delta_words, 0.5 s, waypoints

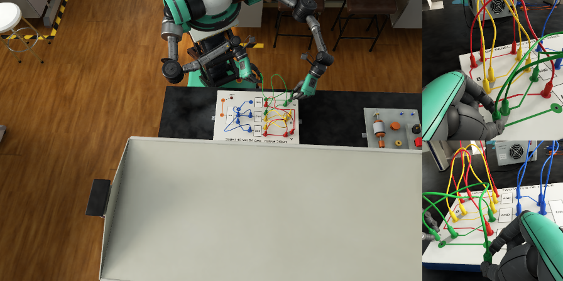R 140 1283 866, 71 68 -19, -26 0 -97, 1, tips 15 34 124, 16 56 125, 6 45 63, -10 43 56, -22 42 51. L 291 1309 783, -55 84 4, 10 2 100, 1, tips 16 -36 124, 16 -58 125, 7 -45 62, -10 -43 56, -22 -42 51. Base. Camera 1396, -8 92 39, 100 8 0

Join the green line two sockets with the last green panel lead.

R right 0 close 1t503517494i503483493m500500500r500500500l500500500 L down 7 tipaway 0 close 1t502484494i503516493m500500500r500500500l501501500 B500500500
